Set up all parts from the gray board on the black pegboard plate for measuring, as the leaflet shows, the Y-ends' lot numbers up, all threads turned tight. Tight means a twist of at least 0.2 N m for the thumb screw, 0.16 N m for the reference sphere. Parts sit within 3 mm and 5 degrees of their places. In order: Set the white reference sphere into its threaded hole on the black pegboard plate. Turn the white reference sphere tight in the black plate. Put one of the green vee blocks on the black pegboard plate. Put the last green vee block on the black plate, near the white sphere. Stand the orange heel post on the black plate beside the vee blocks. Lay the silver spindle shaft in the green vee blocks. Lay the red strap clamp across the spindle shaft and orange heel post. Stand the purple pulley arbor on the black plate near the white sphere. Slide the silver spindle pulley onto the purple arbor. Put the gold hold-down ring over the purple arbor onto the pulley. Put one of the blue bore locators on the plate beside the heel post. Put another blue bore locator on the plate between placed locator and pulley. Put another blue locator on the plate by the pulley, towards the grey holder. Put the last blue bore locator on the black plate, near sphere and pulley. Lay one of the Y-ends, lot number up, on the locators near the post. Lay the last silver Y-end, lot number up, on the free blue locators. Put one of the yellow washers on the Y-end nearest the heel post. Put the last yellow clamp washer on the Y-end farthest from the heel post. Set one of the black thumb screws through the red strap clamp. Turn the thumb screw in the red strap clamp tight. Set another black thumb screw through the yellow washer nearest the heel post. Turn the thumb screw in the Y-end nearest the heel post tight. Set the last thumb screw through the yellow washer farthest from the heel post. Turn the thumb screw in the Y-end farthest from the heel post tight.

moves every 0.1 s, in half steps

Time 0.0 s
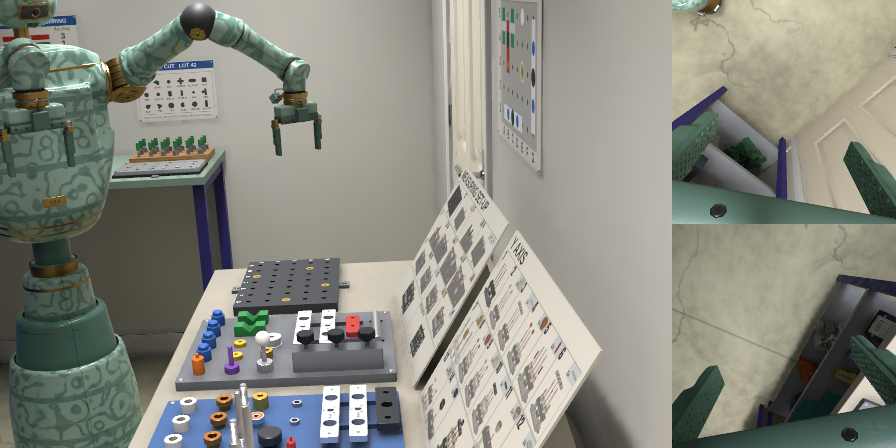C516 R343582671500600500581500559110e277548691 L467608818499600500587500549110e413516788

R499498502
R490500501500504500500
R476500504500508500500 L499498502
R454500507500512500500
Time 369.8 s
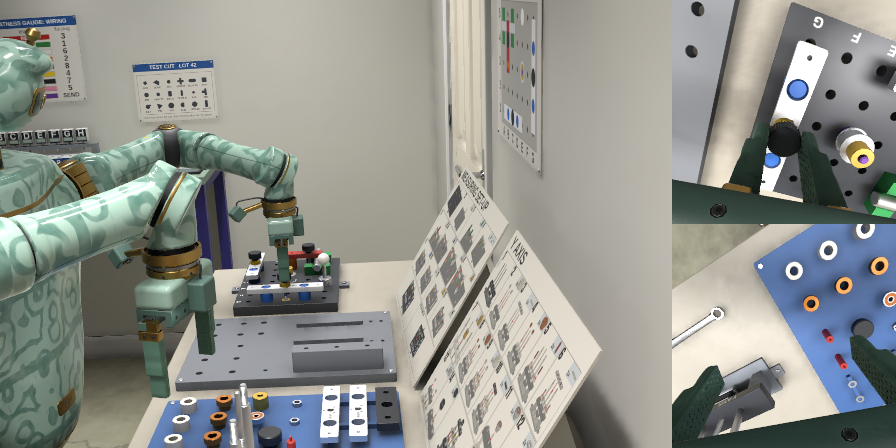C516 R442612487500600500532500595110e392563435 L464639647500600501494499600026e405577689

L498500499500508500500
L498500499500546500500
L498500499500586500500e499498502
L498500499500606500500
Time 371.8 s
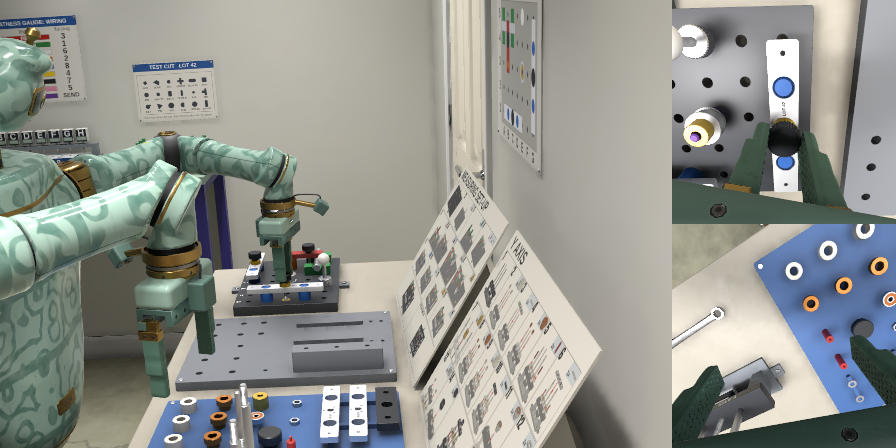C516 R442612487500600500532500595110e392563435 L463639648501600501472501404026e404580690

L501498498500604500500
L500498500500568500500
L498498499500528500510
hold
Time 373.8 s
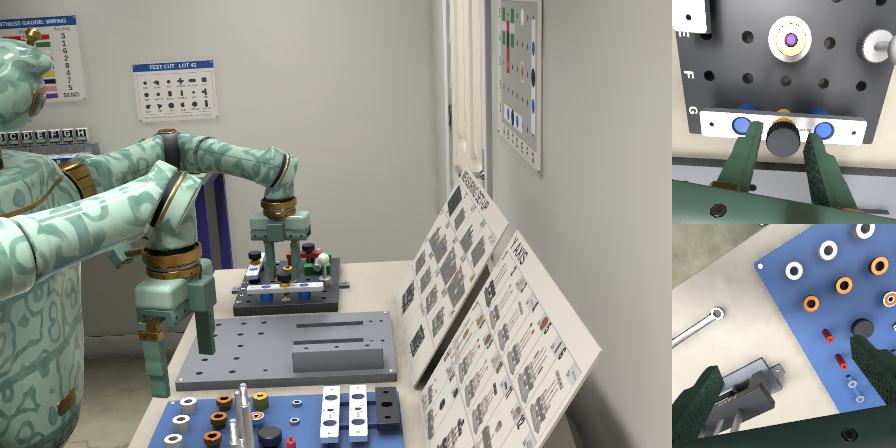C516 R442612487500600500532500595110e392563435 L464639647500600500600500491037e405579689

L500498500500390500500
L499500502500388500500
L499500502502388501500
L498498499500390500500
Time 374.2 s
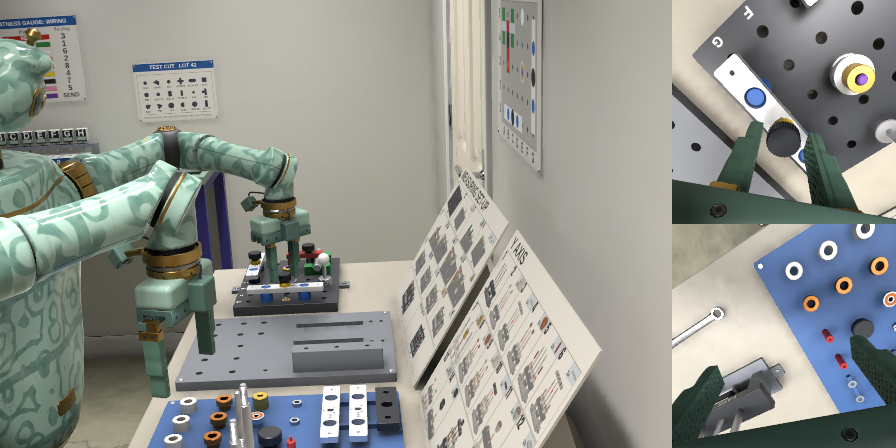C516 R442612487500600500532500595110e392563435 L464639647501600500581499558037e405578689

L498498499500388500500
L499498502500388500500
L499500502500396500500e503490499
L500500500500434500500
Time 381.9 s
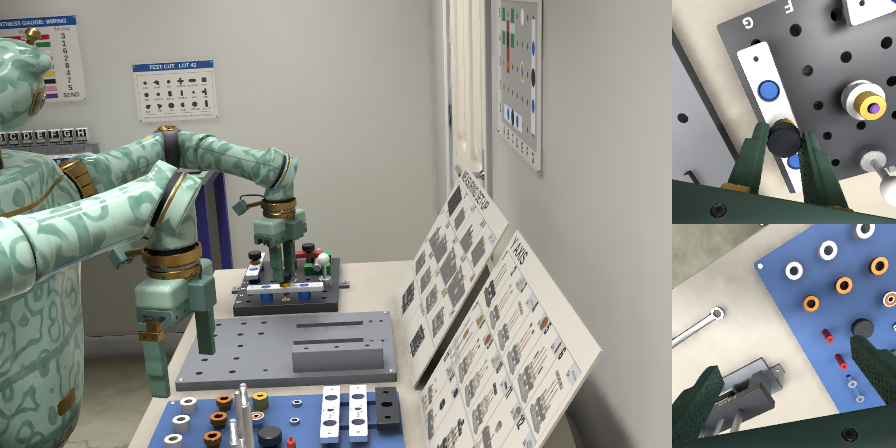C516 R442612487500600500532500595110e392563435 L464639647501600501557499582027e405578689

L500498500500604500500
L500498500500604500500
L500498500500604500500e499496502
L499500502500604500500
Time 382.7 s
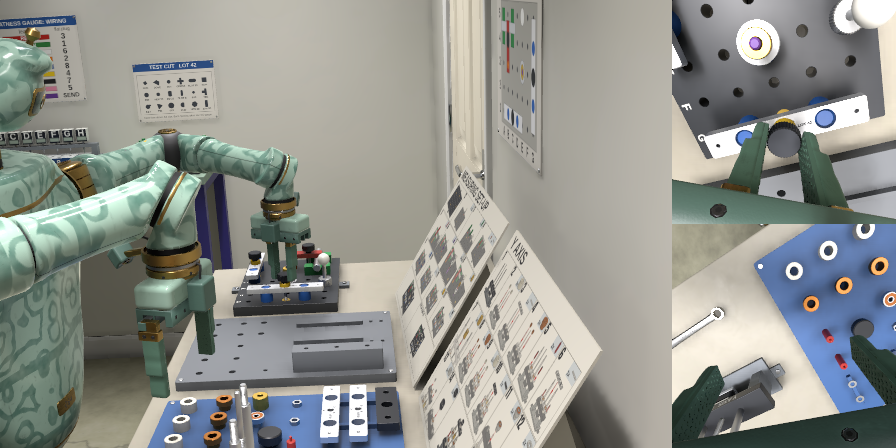C516 R442612487500600500532500595110e392563435 L463639647500600501581500441027e405579689

L500498500500604500500
L500498500498604499500
L500500500498604499500
L500500500500604500500e499496502
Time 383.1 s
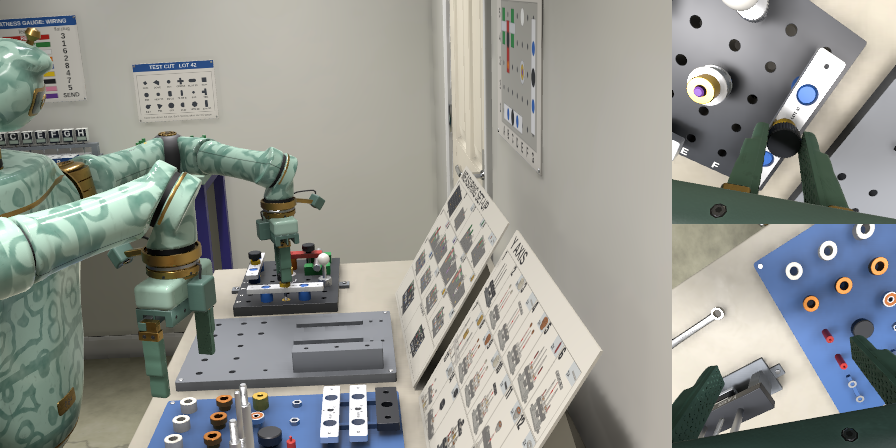C516 R442612487500600500532500595110e392563435 L463639648501600500519500402027e404581690

L500500500500604500500
L498498499500602500500
L498498499500598500500
L498498499500596500500
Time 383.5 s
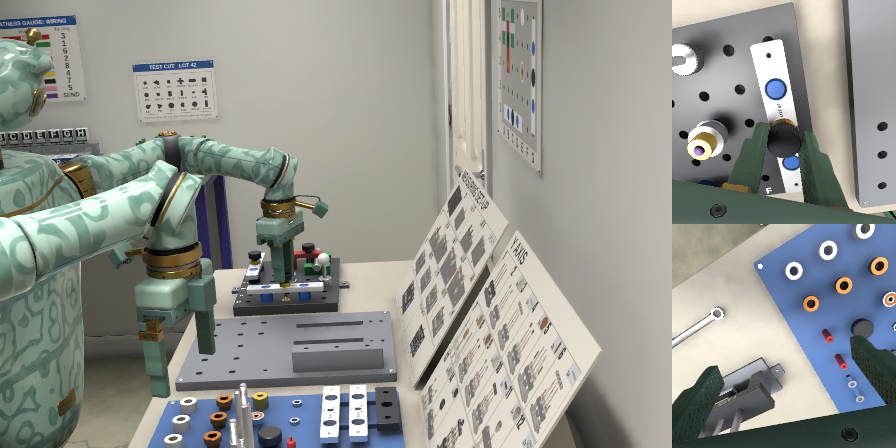C516 R442612487500600500532500595110e392563435 L464639647501600501449501414027e405581690

L500500500500590500500
L500500500500558500500
L498500499500524500500
hold
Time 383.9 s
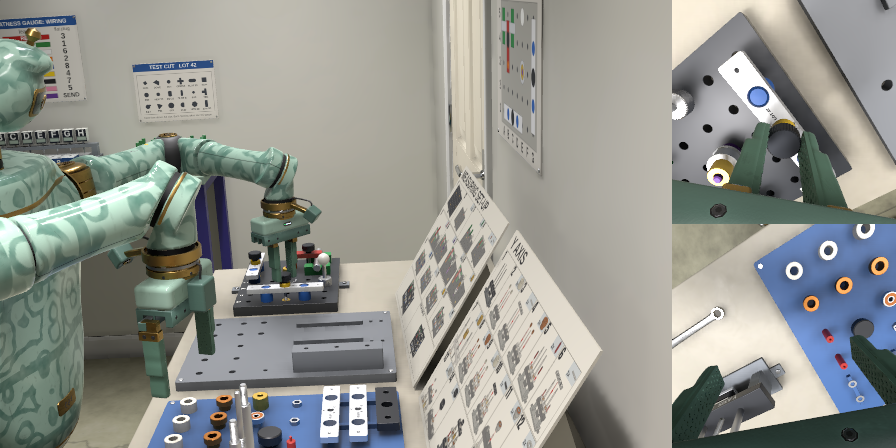C516 R442612487500600500532500595110e392563435 L464639647501600501423501437026e405581690

hold
L500500500500530500500
L500500500500556500500
L499500502500544500500
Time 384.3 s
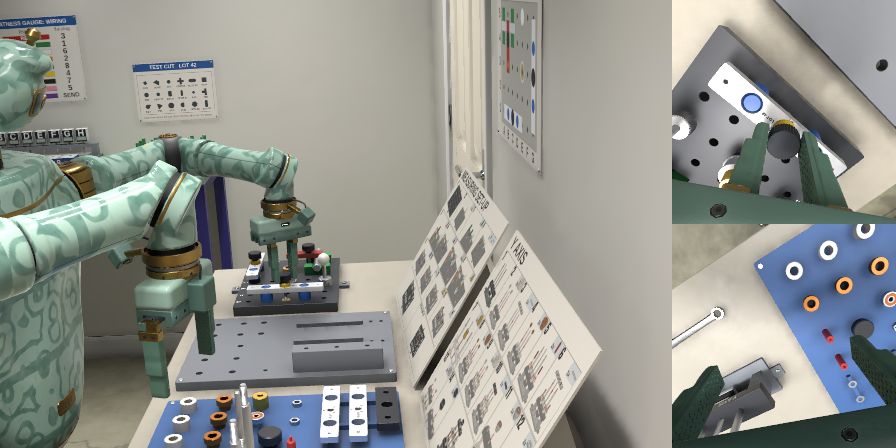C516 R442612487500600500532500595110e392563435 L464639647501600501410501457027e405582690

hold
hold
hold
L500498500500502500513
hold
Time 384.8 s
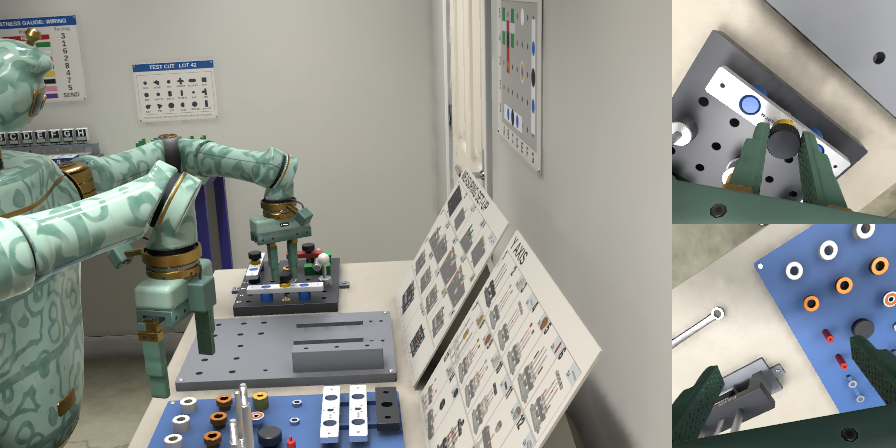C516 R442612487500600500532500595110e392563435 L464639647501600501408501460030e405582690

hold
hold
L497490501
L497476501
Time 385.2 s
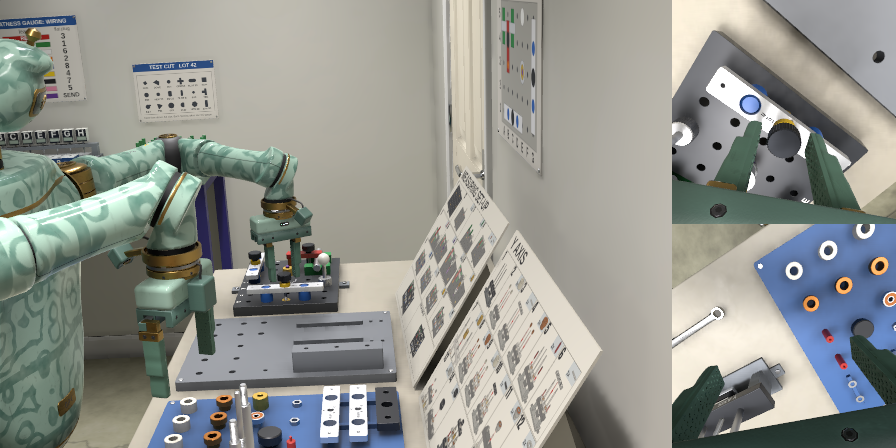C516 R442612487500600500532500595110e392563435 L464638647501600501408501460039e405582690

L498458499
L497444498
L487438499
L470440496
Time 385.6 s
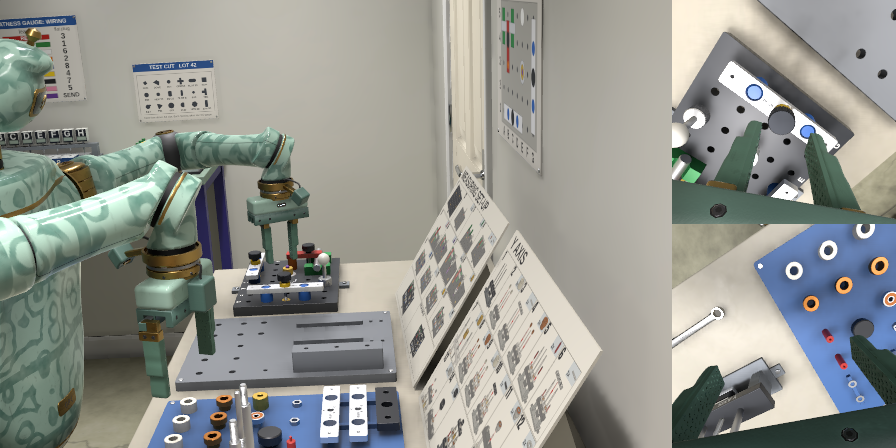C516 R442612487500600500532500595110e392563435 L463629647501600500408501460039e404579690

L449448492
L427460489
L414470488
L412476487
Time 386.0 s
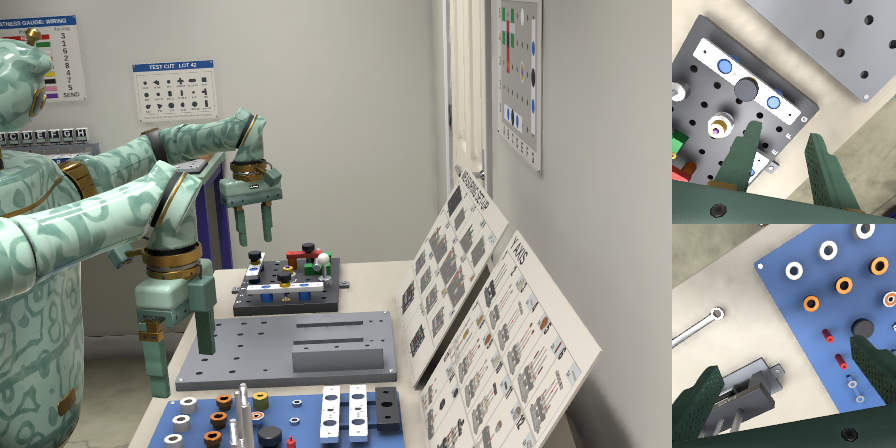C516 R442612487500600500532500595110e392563435 L449618645501600501408502460039e396579693

L423480489
L442486491
L464492494
hold
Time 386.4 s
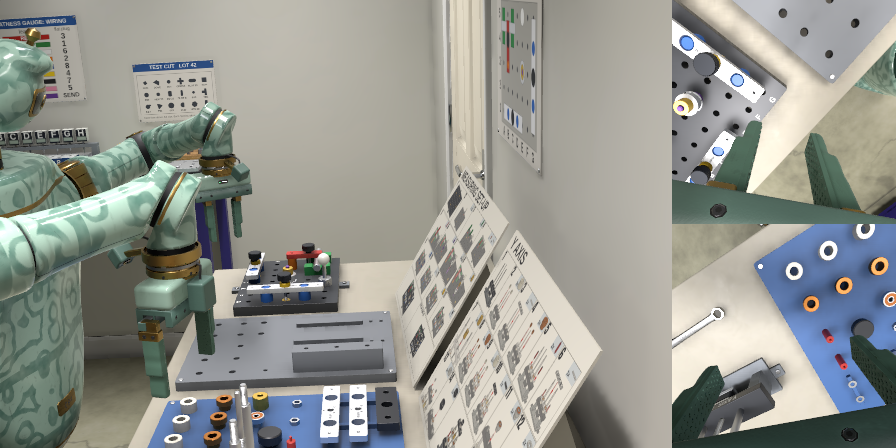C516 R442612487500600500532500595110e392563435 L436615643501600501408502460039e389580695

hold
hold
hold
hold
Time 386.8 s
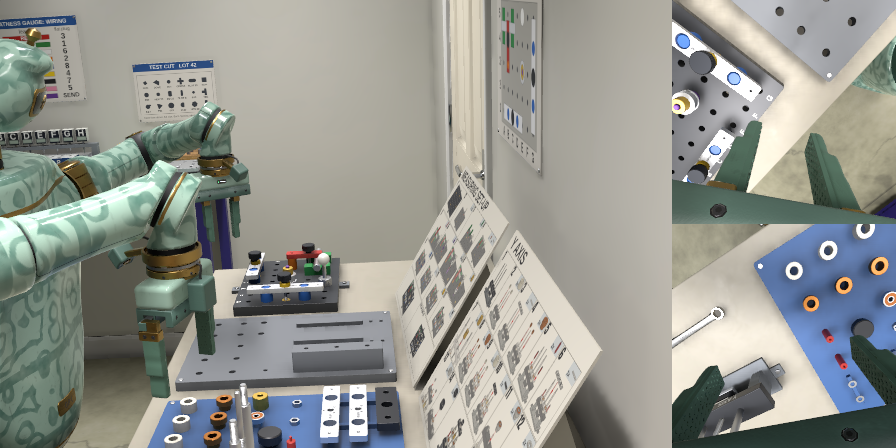C516 R442612487500600500532500595110e392563435 L436615643501600501408501460039e389580695

hold
hold
hold
hold
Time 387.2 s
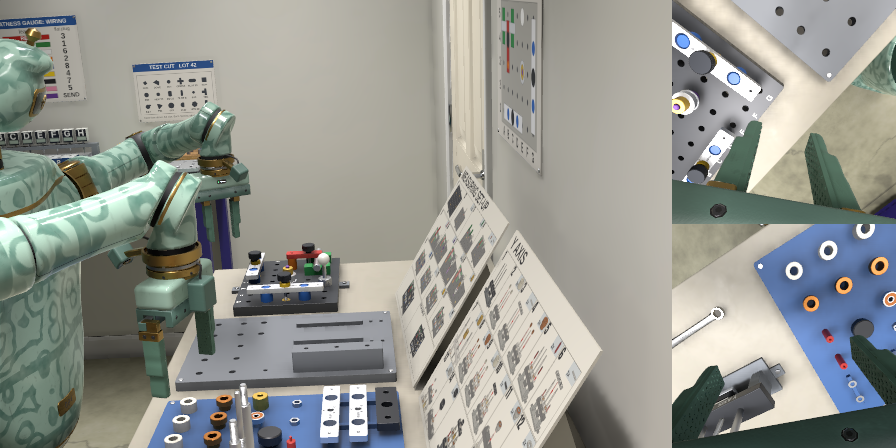C516 R442612487500600500532500595110e392563435 L436615643501600501408501460039e389580695

hold
hold
hold
hold
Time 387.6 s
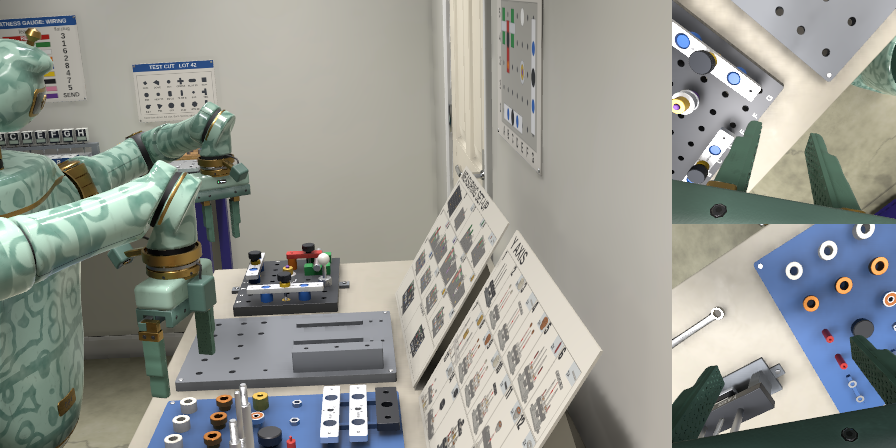C516 R442612487500600500532500595110e392563435 L436615643501600501408501460039e389580695

done
